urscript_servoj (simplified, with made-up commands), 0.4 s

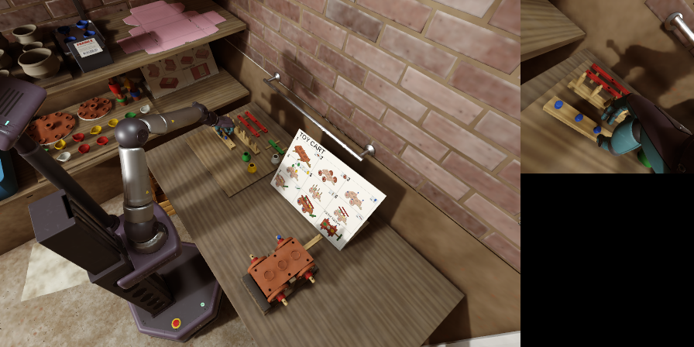R joints -45 31 -16 87 -20 32 46, 586 283 873, 0 0 -100, 100 1 0, 26, tips 15 26 125, 24 67 125, 7 67 125, -10 40 66, -22 40 59. Torso joints 524. Base. Camera 169 -610 1865, 34 48 -81, 81 -58 -1
servoj([-0.7769, 0.5467, -0.2876, 1.5158, -0.3436, 0.5599, 0.8038])
rq_move(185)
set_thumb([0.015, 0.026, 0.125])
set_index([0.024, 0.067, 0.125])
set_middle([0.007, 0.067, 0.125])
set_ring([-0.010, 0.040, 0.066])
set_little([-0.022, 0.040, 0.059])
set_torso([0.524])
set_base([0.000, 0.000, 0.0000])

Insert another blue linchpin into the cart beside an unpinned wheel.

servoj([-0.7936, 0.5899, -0.3052, 1.5354, -0.3549, 0.5063, 0.8415])
set_ring([-0.010, 0.040, 0.065])
set_little([-0.021, 0.040, 0.059])
